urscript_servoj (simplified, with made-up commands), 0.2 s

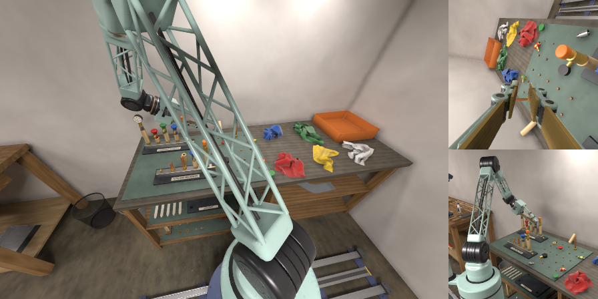R joints 2 36 107 -53 76 -130, 647 -284 320, -35 -76 -54, 14 53 -84, 24. Torso joints 149. Base. Head -45 41. Camera 39 150 766, 53 -53 -66, -71 -70 0
servoj([0.0354, 0.6320, 1.8719, -0.9242, 1.3259, -2.2719])
rq_move(220)
set_torso([0.149])
set_base([0.000, 0.000, 0.0000])
set_head([-0.7923, 0.7228])

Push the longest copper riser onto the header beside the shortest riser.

servoj([0.0953, 0.6139, 1.8303, -0.8653, 1.2942, -2.2327])
rq_move(217)
set_base([0.000, 0.000, 0.0006])
set_head([-0.7912, 0.7226])
